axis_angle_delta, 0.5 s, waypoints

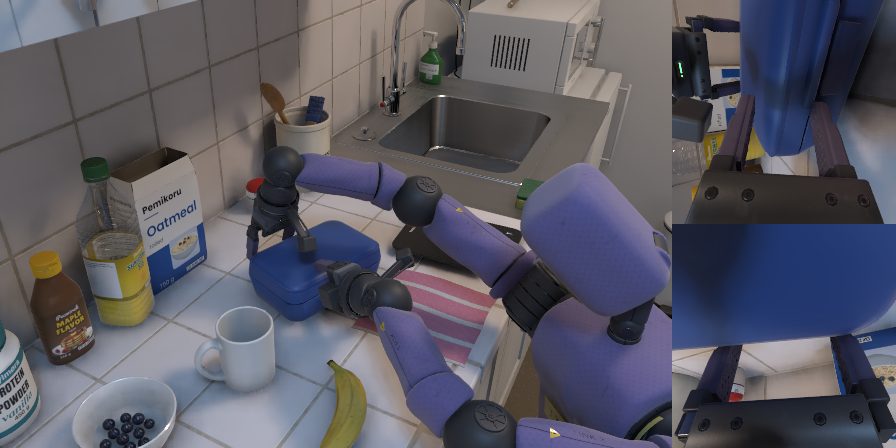R 424 -453 65, 12 -24 -96, 89 46 0, 68. L 356 -323 69, 25 -89 -38, -18 34 -92, 43. Camera 549 426 647, -23 -82 -52, -96 27 0

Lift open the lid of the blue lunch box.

right position: -0.1 0.5 -0.1; rotation: 0.50 0.26 0.83 1.0
left position: 0.8 -0.3 -0.1; rotation: -0.56 0.83 -0.07 13.9; gripper: 4.2
